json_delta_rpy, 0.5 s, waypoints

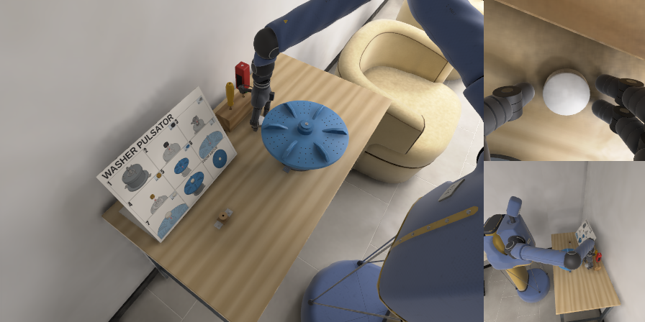R 783 -202 24, 0 1 -100, 31 -95 -1, 64, tips 0 -44 177, 15 42 178, -15 43 178. Base. Camera 334 503 940, 34 -45 -82, -80 -60 0

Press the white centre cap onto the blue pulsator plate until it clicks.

{"arm": {"position": {"x": -0.1, "y": 0.3, "z": -0.2}, "grip": 0.35, "thumb": {"thumb_x": 0.0, "thumb_y": 5.0, "thumb_z": 0.0}, "index": {"index_x": 0.0, "index_y": -5.0, "index_z": 0.0}, "middle": {"middle_x": 0.0, "middle_y": -5.0, "middle_z": 0.0}}, "base": {"forward": 0.0, "left": 0.1, "turn_left": 0.0}}
